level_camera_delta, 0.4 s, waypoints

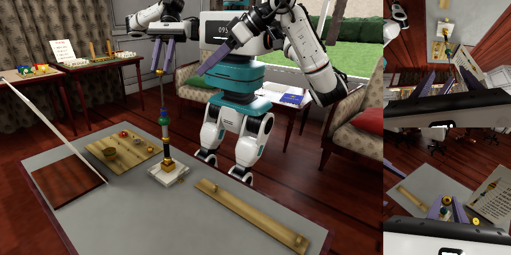R -107 169 719, -17 75 -64, -97 0 25, 31. L 43 153 671, -67 69 28, -38 0 -92, 80. Camera 604, -1 48 88, 100 1 0

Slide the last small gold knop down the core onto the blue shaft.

R500571500500500500469 L500500500
